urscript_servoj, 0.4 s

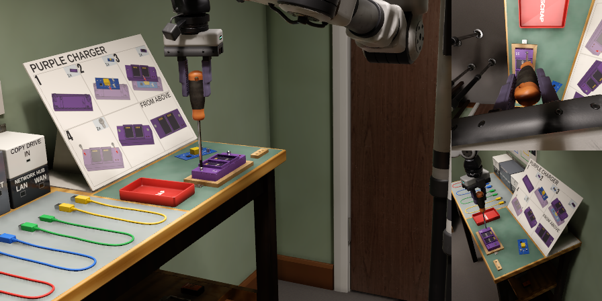R joints -72 109 79 122 68 88 -138, 630 50 200, 0 -2 -100, 100 -5 0, 33. Torso joints 614. Camera 292 1515 518, 18 -94 -29, -98 -18 -5
servoj([-1.2632, 1.8997, 1.3814, 2.1218, 1.1862, 1.5381, -2.4070])
rq_move(177)
set_torso([0.614])

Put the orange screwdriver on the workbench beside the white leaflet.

servoj([-1.2420, 1.9055, 1.3531, 2.0986, 1.1714, 1.5737, -2.2987])
rq_move(200)
